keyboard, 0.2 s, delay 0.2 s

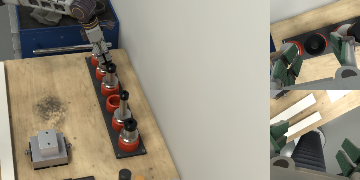R -414 950 852, 0 100 0, -49 0 -87, 112. L -46 1052 1398, 33 94 9, 27 0 -96, 76. Camera 1192, 5 66 75, 100 -8 0

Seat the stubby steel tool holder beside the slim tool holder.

L> a28 r23 s9
